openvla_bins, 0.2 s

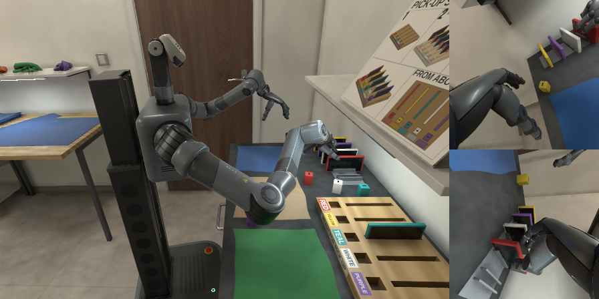R 448 20 1013, 74 61 27, 5 -46 89, 35, tips 17 21 123, 26 73 125, 6 72 125, -13 40 67. L 255 -162 1247, 5 89 45, -99 11 -11, 96, tips 17 13 122, 29 -106 123, 6 -107 125, -18 -107 121. Base. Camera 1379, -5 -89 -45

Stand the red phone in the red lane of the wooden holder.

137 136 131 128 128 128 92 128 128 128 128 128 128 128 128 128 128 128 128 128 128 128 128 128 128 255 128 128 128 128 128 128 128 128 128 128 128 128 128 128 128
